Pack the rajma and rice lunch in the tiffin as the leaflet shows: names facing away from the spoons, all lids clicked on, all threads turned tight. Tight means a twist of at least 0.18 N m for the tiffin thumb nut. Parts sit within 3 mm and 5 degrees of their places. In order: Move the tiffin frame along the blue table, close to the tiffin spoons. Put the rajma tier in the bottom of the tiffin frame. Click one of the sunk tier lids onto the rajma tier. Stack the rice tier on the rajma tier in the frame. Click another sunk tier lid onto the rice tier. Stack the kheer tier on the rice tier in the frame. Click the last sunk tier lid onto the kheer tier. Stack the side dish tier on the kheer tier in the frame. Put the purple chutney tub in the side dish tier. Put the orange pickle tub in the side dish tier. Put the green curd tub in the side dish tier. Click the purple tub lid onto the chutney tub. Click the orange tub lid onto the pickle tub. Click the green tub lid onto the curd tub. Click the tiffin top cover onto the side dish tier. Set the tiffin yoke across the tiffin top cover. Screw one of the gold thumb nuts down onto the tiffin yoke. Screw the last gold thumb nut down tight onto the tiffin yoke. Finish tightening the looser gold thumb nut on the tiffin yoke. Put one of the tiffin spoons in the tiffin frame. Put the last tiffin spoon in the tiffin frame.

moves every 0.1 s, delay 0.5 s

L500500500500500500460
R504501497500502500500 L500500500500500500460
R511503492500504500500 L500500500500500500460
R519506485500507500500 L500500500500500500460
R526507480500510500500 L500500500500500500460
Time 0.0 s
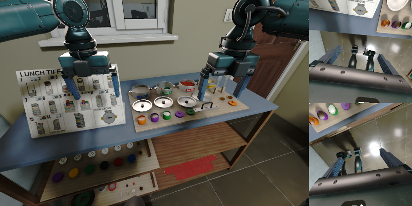C536 R549554332501600499599500514110e609510289 L455554333500600500599500513110e399512283 E492536

R531509477500513500500 L500500500500500500462
R534510474500514500500
R536511473499514500500
R537511472499515500500
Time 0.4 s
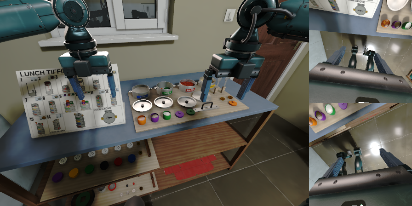C536 R553556328501600499600499509110e613513285 L455554333500600500599500513078e399512283 E492536

R535511473499514500500
R533510475500513500500
R528508478500511499500
R523506483499509499500
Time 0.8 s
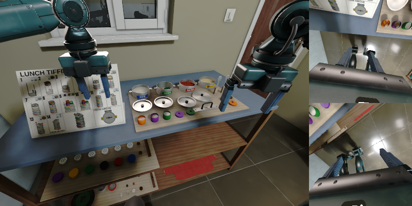C536 R567560318500600500599500489110e625523273 L455554333500600500599500513042e399512283 E492536

R514504489499506500500
R506502496
hold
hold
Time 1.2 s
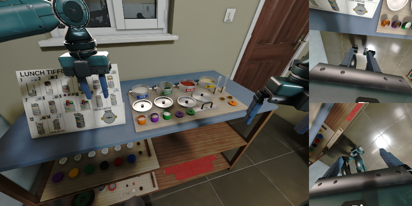C536 R581564307500600500595500470110e631538259 L455554333500600500599500513040e399512283 E492536

hold
R500498500 L500498500
R500493500e500494501 L500493500e500493500
R500487500e500487500 L500487500e500486500
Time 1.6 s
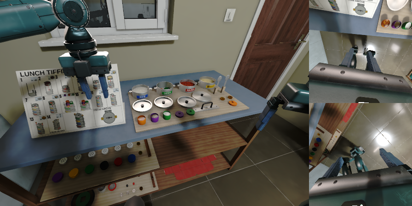C536 R585565305500600499594500465110e632542256 L455554333500600500599500513040e399512283 E492536

R500481500e500480500 L500481500e500480500
R500477499e500477501 L500477500e500478500
R500472500e500475502 L500472500e501476500
R500474500e500476502 L500474500e501477500
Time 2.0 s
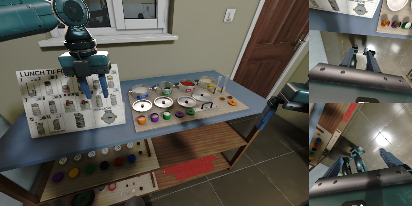C536 R585564305500600499594500465110e632542256 L455554333500600500599500513040e399512283 E492536

R500478500e500478501 L500477500e500478500
R500480500e500479500 L500479500e500479500
R500479500e500479500 L500479500e500479500
R500479500e500478500 L500479500e500479500
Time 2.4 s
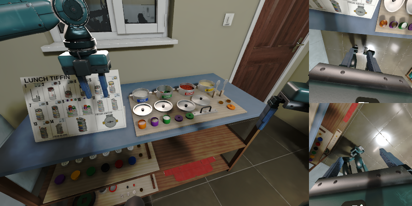C536 R585563305500600499594500465110e632541256 L455553333500600500599500513040e399512283 E492536

R500479500e500478500 L500479500e500478500
R500478500e500478500 L500479500e500478500
R500479500e500479500 L500479500e500479500
R500480500e500479500 L500480500e500479500
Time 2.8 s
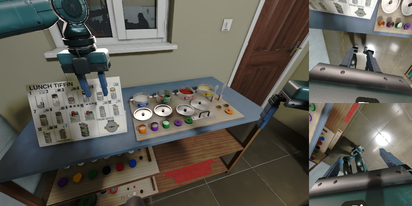C536 R585563305500600499594500465110e632541256 L455553333500600500599500513040e400511283 E492536

R500480500e500479500 L500480500e500479500
R500479500e500479500 L500479500e500479500
R500481500e500480500 L500481500e500480500
R500486500e500483498 L500486500e499483500
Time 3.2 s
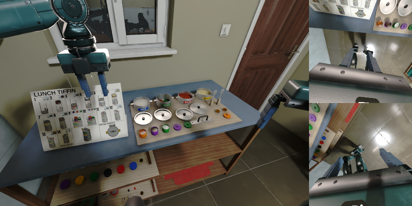C536 R585563305500600499594500465110e632541256 L455553333500600500599500513040e400511283 E492536

R500494500 Le499489500
hold
L500500500
R500499500
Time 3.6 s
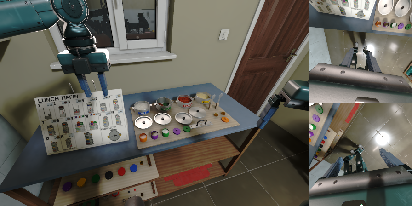C536 R585563305500600499594500465110e632541256 L455553333500600500599500513040e400511283 E492536

hold
hold
E512503
E538509
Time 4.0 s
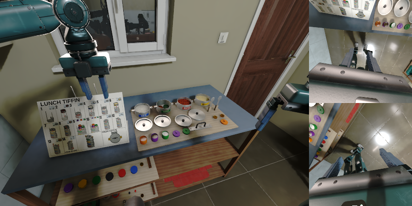C536 R585565305500600499594500465110e632542256 L455555333500600500599500513040e399512283 E492536

E571516
E595521
E602522
E586519
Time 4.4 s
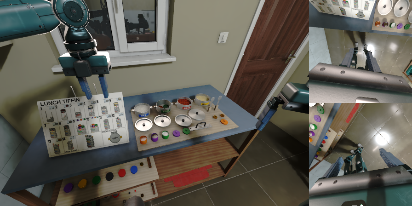C536 R585565304500600499593500464110e632542255 L456554333500600500599500513040e400512284 E493536

E555512
hold
hold
hold
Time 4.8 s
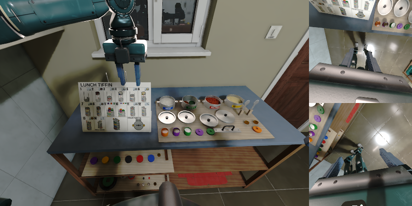C541 R605563272500600499576500436110e633540210 L493553342500600500598500479040e423510315 E512541

hold
hold
hold
L500497500
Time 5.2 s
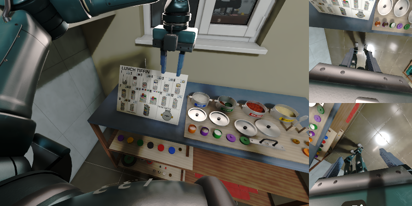C543 R611562252499600499563500422110e627539186 L514552342500600500592500461040e441509328 E523543

L500495500
hold
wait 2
B501501497
B503503489
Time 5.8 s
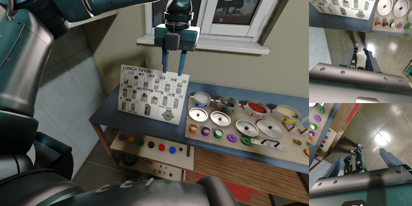C543 R611562251499600499563500422110e627539185 L514551342500600500592500461040e441509328 E523543

B507506477
B512510464
B516513452
B519515443
B521517435
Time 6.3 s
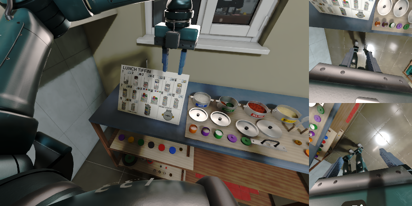C543 R611562251499600499563500422110e627539185 L514551342500600500592500461040e442509329 E523543

B523519428
B525520423
B526520422
B525520422
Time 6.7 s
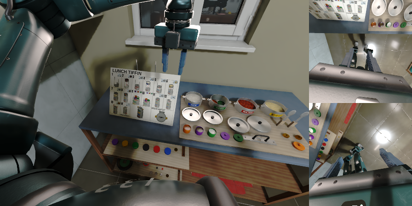C543 R611562251499600499563500422110e626540184 L514551342500600500592500461040e443509330 E523543

B525519423
B524518427
B522517434
B518515442
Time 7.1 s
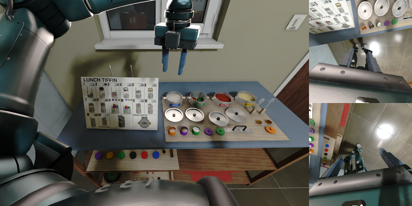C543 R611562251499600499563500422110e625540183 L514551342500600500592500461040e444509331 E523543

B515513451
B512510462
B508507474
B504504486
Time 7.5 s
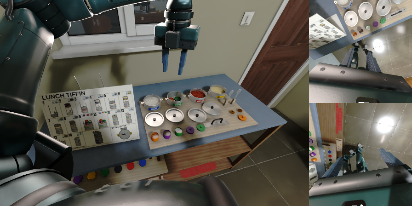C543 R611562251499600499563500422110e626540183 L514551342500600500592500461040e443509330 E523543

hold
hold
hold
hold
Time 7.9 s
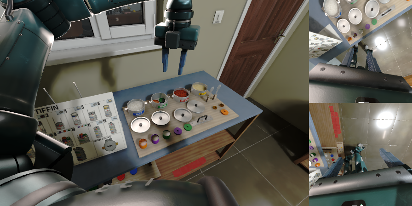C543 R611562251499600499563500422110e627540185 L514551342500600500592500461040e442509329 E523543

L490503503500498500500
L479505507500496500500
L468508511500494500500
L460511513500493500500
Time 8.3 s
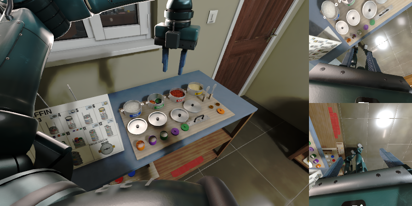C543 R611562251499600499563500422110e627539185 L514551342500600500592500461040e441509328 E523543

L455512515500492500500
L452512516500491500500e460510490
L451513516500491500500
L451513516500491500500
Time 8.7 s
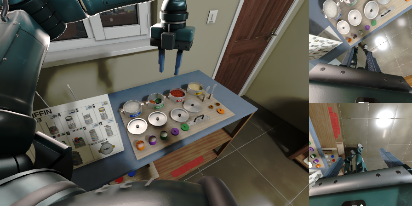C543 R611562251499600499563500422110e627539185 L509552344500600500593500464040e434511328 E523543

L451513516500491501500
L450513516500491501500
L451513516500491501500
L451513516500490500500e473511483
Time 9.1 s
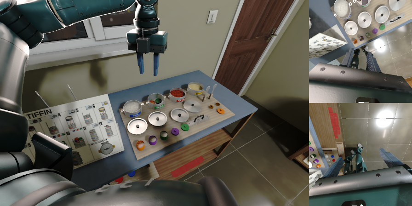C543 R611562251499600499563500422110e627539185 L489557350500600500597500476040e417516324 E523543

L451513516500490500500
L450513516500491500500
L451514516500491501500
L451513516500491501500
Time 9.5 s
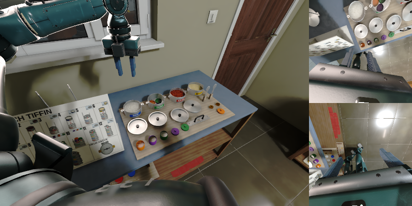C543 R611562251499600499563500422110e627539185 L468563357500600500599500489040e403523318 E523543

L451513516500491500500
L450513516500491500500
L450513517500491501500
L451512517500491501500
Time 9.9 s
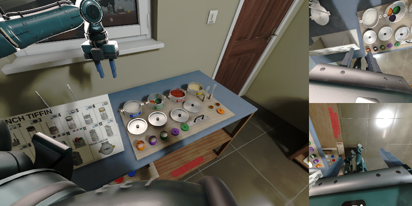C543 R611563251499600499563500422110e627540185 L448569364501600500600499503040e394528311 E523543

L451513516500491500500
L451513516501491500500e498501498
L451513516501490501500e501498502
L453512516501491501500
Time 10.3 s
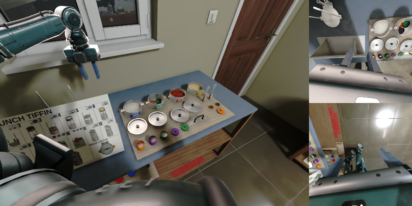C543 R611563251499600499563500422110e627540185 L427574371501600500599499516040e389532306 E523543

L457514514500492501500
L463516512500493500500
L476517509
L488516505501498501500
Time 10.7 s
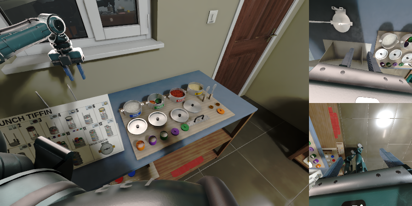C543 R611562251499600499563500422110e627540185 L406580378501600500596499529040e388533305 E523543

L496510502
hold
L501500501500500500500
hold
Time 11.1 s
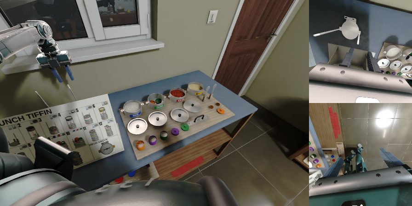C543 R611562251499600499563500422110e627539185 L388586383501600499592499540040e391534309 E523543

hold
hold
hold
L501507500
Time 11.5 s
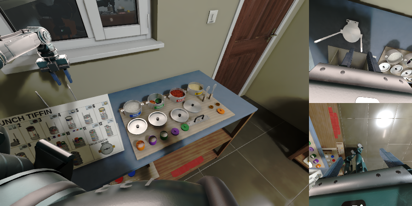C543 R611562251499600499563500422110e627539185 L386589384500600500591500541040e391535309 E523543

L502514500500499500500
L502518500
L501517501
L501517501
L501517500
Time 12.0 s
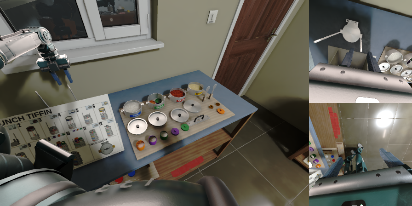C543 R611562251499600499563500422110e627539185 L387589384500600500591500541040e391535309 E523543

L500517500
L499517500
L500515500
L500512500
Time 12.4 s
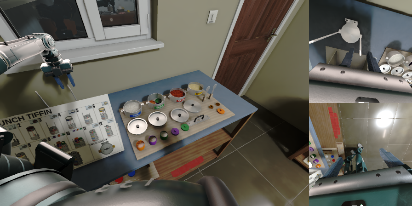C543 R611562251499600499563500422110e627539185 L387597385500600500591500542040e392537310 E523543

L500507500
hold
hold
L500500500500500500460
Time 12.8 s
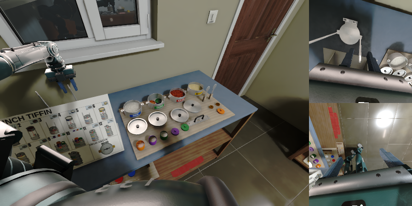C543 R611562251499600499563500422110e627539185 L387604385500600500591500542040e392539310 E523543

hold
hold
hold
hold
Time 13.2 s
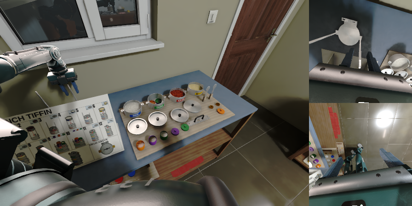C543 R611562251499600499563500422110e627539185 L387607385500600500591500542040e392540310 E523543

hold
hold
hold
L501500500
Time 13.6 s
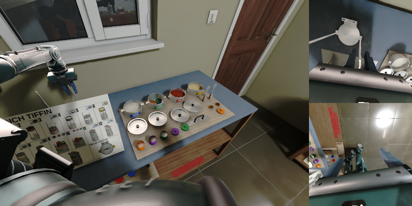C543 R611562251499600499563500422110e627539185 L387607385500600500591500542016e392540310 E523543

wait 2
L501496500
L501491500
L500484500
L499479500
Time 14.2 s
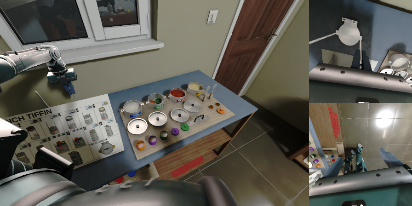C543 R611562251499600499563500422110e627539185 L387607385500600500591500542006e392540310 E523543

L500472500
L500468500e499490498
L500466500e500488499
L500467500e501489501
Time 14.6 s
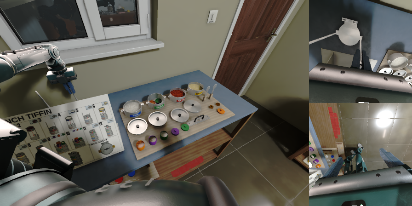C543 R611562251499600499563500422110e627539185 L388604384502600500591499542006e392539310 E523543

L500471500
L500477500
L501487500
hold
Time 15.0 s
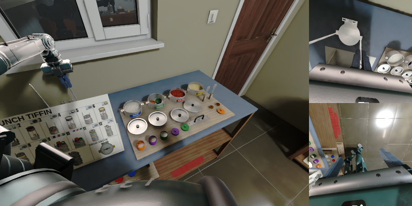C543 R611562251499600499563500422110e627539185 L388592384501600500591499542006e392535309 E523543

hold
hold
hold
L500497499
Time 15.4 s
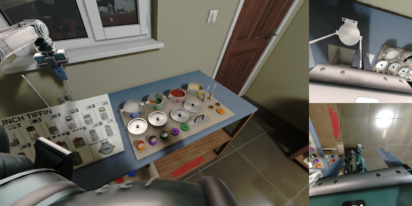C543 R611562251499600499563500422110e627539185 L388583385501600500591499542006e392533309 E523543

hold
L500497500500500502500 B501499500
L500498500 B502497500
B505495501
B509492502
L500497500499500502500 B512488502
B515485502
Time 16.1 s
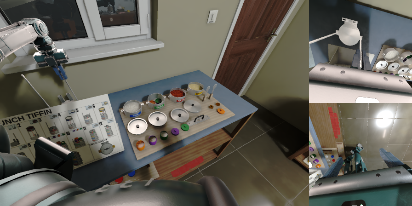C543 R611562251499600499563500422110e627539185 L388583384501600500591499542006e392533309 E523543

B518483502
B520481503
B523478503
B525475504
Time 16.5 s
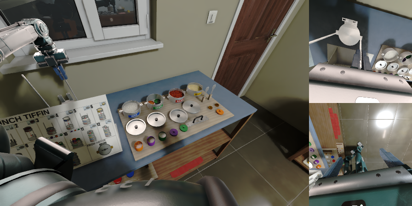C543 R612562251500600499563500422110e627539185 L388583384501600500591499542006e392533309 E523543

B528473504
B530471504
B532469504
B534467505
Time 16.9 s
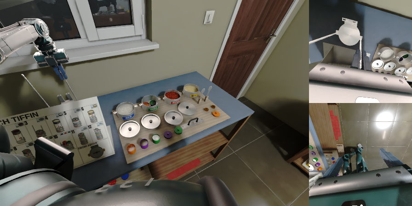C543 R612562251500600499563500422110e627539185 L388583385500600500591500542006e392533309 E523543

B536466506
B537464506
B538463505
B539462505
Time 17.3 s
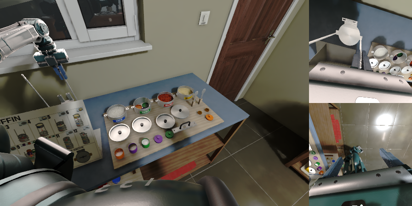C543 R611562251499600499563500422110e627539185 L388583385500600500591500542006e392533309 E523543

B541461506
B542460506
B542459506
B542459506
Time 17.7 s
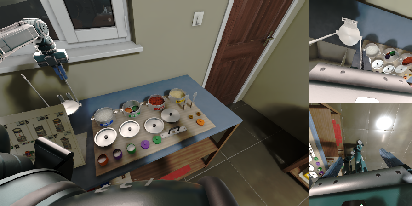C543 R611562251499600499563500422110e627539185 L388583385500600500591500542006e392533309 E523543

B542460506
L500498499 B542460506
B541460506
B540460506
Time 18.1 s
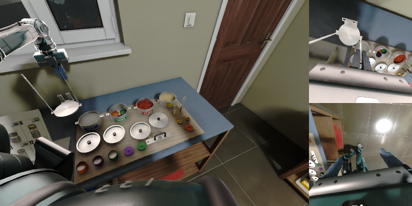C543 R611562251499600499563500422110e627539185 L388583385500600500591500542006e392533309 E523543

B540462506
B539463506
B538464505
B536465505
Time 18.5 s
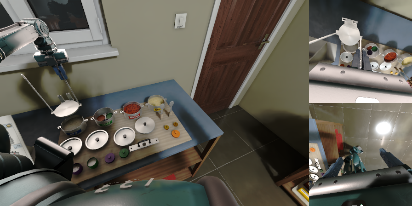C543 R611562251499600499563500422110e627539185 L388583384500600500591500542006e392533309 E523543

B534467505
B532469505
B530471504
B528473504
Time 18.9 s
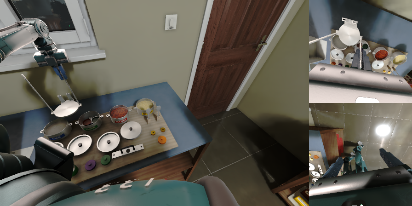C543 R611562251499600499563500422110e627539185 L388583384500600500591500542006e392533309 E523543

B526475504
B523477503
B520480503
B518483503
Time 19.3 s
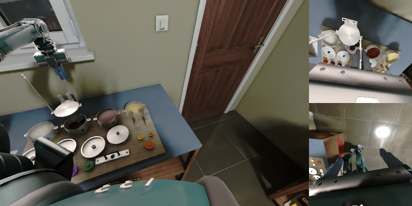C543 R611562251499600499563500422110e627539185 L388583384500600500591500542006e392533309 E523543

B515485502
B512488501
B509491501
B507494501
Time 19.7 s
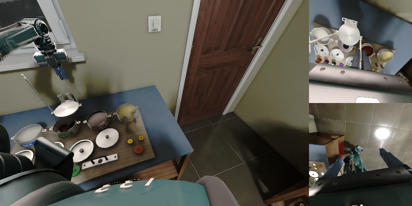C543 R611562251499600499563500422110e627539185 L388583384500600500591500542006e392533309 E523543

hold
hold
hold
hold
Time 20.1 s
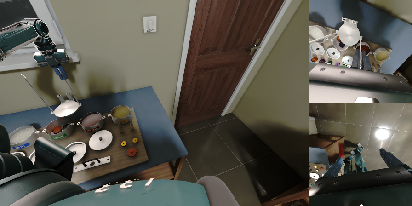C543 R611562251499600499563500422110e627539185 L388583384500600500591500542006e392533309 E523543

hold
L503498500
L511498502
L521497504
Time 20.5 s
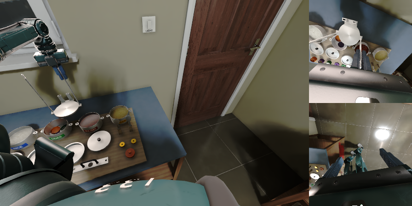C543 R611562251499600499563500422110e627539185 L388583384500600500591500542006e392533309 E523543

L534497507500501501500
L544497508500502501500
L551497510
L552497510500501502500
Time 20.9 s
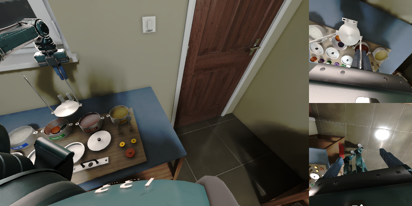C543 R611562251499600499563500422110e627539185 L389583385500600500591500542006e392533309 E523543

L554498510500502502500
L554497510500502501500e523493516
L553498510e526494517
L553497511500501502500e531495519
